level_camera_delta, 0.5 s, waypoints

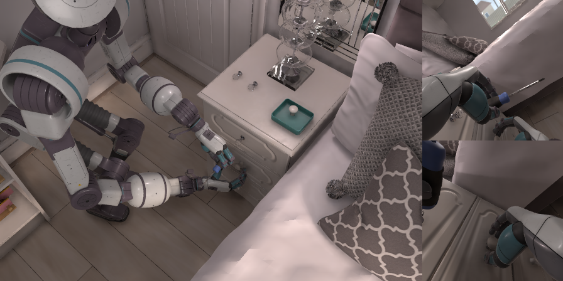R 68 1658 999, 65 -1 76, 75 17 -64, 48, tips 21 23 153, 34 92 154, 9 93 155. L 3 1489 925, 31 94 -15, -73 34 60, 25, tips 21 -34 153, 33 -77 154, 10 -80 154. Base. Camera 2018, -2 82 57, 100 3 0

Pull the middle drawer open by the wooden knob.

R500500499500500501491t500505500i500496500m500495500 L500500500500500500485t504461485i498518493m498517493 B500500500
